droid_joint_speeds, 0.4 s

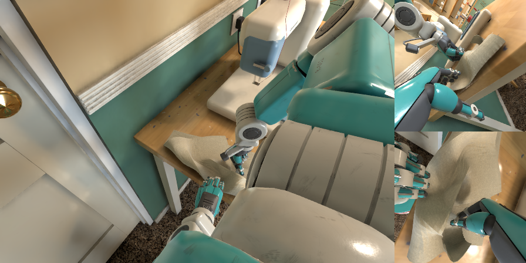R joints -11 96 -49 110 67 -30 59, 124 -322 782, -55 29 -78, 69 -37 -63, 0, tips 10 28 83, 11 35 83, 4 30 42, -7 29 37, -14 28 34. L joints 29 -7 -97 81 -10 -32 42, 140 -226 785, 10 -36 -93, -24 90 -38, 63, tips 10 8 81, 14 -69 82, 3 -70 83, -8 -70 80, -19 -69 68. Torso joints 370. Head -55 52. Camera 80 -65 1253, 35 -50 -79, -82 -57 0

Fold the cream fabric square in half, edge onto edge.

[0.00, 0.00, 0.00, 0.00, 0.00, 0.00, 0.00, 1.00, 0.000, 0.000, 0.000, 0.000, 0.000, 0.000, 0.000, 0.000, 0.000, 0.000, 0.000, 0.000, 0.000, 0.000, 0.000, -0.14, -0.09, 0.06, -0.38, -0.17, 0.28, 0.03, 0.00, 0.000, 0.000, 0.000, 0.000, 0.000, 0.000, 0.000, 0.000, 0.000, 0.000, 0.000, 0.000, 0.000, 0.000, 0.000, 0.000, 0.00, 0.00]
